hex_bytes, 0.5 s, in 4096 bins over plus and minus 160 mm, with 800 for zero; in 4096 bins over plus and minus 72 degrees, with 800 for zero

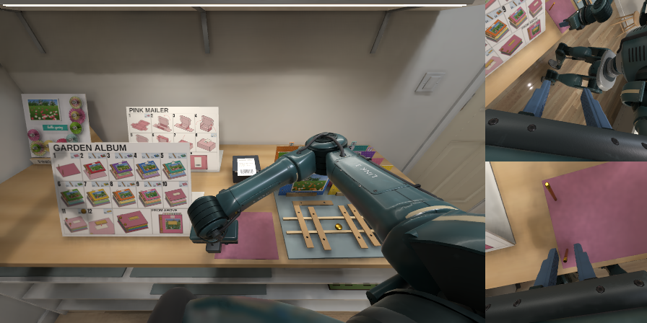R -66 472 238, 1 97 26, 100 0 -1, 26. L -423 164 157, 64 77 -10, 45 -47 -76, 50. Base. Camera 512, 0 61 80, 100 0 0

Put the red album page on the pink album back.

9208B95177F57E6882C298008008008008008008B1800800800
